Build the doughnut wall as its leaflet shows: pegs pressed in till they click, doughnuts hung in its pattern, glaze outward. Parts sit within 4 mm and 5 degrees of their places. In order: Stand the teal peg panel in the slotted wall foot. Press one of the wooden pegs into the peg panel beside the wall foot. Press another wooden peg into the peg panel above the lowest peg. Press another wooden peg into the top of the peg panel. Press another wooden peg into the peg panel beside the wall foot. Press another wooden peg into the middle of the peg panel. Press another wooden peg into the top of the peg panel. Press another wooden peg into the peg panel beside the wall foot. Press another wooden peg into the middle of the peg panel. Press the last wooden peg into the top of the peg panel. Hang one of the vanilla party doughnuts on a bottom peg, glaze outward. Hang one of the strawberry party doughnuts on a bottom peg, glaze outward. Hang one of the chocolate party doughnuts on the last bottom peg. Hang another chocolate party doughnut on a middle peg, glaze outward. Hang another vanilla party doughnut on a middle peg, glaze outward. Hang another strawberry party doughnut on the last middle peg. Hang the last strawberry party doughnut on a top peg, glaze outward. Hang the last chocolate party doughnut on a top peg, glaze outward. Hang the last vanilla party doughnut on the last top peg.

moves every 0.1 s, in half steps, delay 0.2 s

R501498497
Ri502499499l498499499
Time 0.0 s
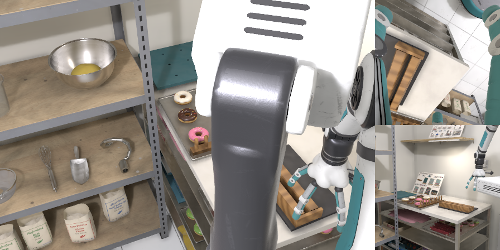C541 R577723435500600500400500506158t500410647i585472647m553573647r447573647l415472647e562586367

Ri510497495l490497495
Ri519494489l481494489
Ri518494489l482494489
Ri516495489l484495489
Ri512496491l488496491
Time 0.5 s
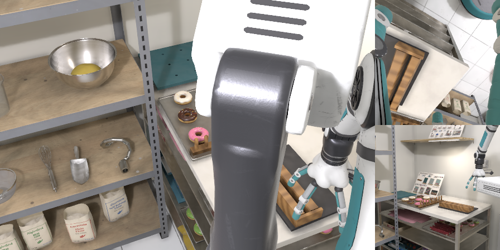C541 R577722435500600500400500506158t500410647i598468640m553573647r447573647l402468640e562586367

hold
hold
hold
B502503498
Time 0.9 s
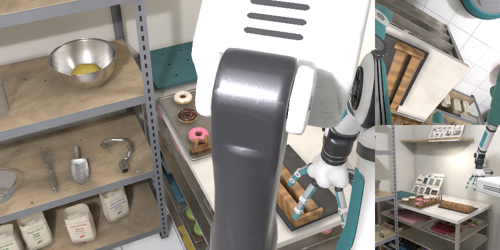C541 R577722435500600500400500506158t500410647i612463630m553573647r447573647l388463630e562586367

B506511493
B511522486
B517533479
B522542473
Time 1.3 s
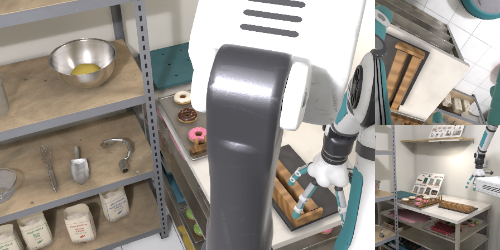C541 R576722436500600500400500507158t500410647i613463629m553573647r447573647l387463629e561586368

B526550468
B529554464
B531557462
B531557462
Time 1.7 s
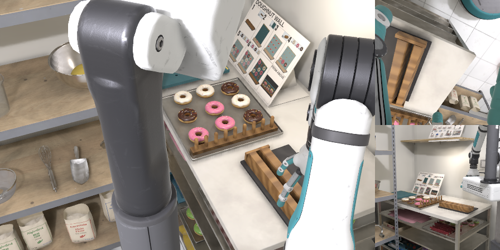C541 R568722445500600500401500515158t500410647i613463629m553573647r447573647l387463629e550586377

B530556463
B528552465
B525547469
B521539474
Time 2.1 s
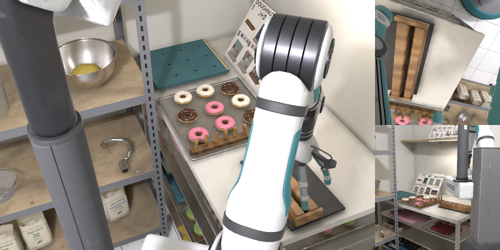C541 R560723458500600500404500526158t500410647i613463629m553573647r447573647l387463629e534586392

B516530480
B510519487
B504509494
B501505497
